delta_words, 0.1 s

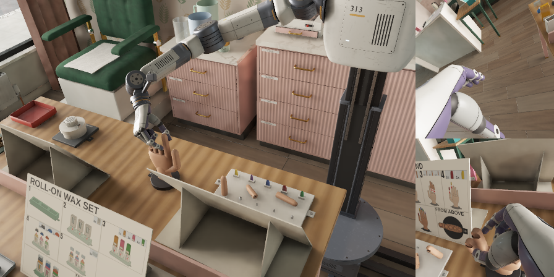R -201 729 905, 65 70 -30, -47 5 -88, 18, tips 16 24 124, 15 70 126, 7 44 67, -10 42 59, -22 40 54. L 506 482 654, 0 100 0, 17 0 99, 96, tips 15 12 123, 21 -106 124, 4 -106 125, -13 -107 122, -28 -104 102. Base. Camera 913, -5 62 78, 100 8 0

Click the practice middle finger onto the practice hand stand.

R right 0 open 1t499500500i501500500m500500506r500499503l500499502 L right 0 B500500500
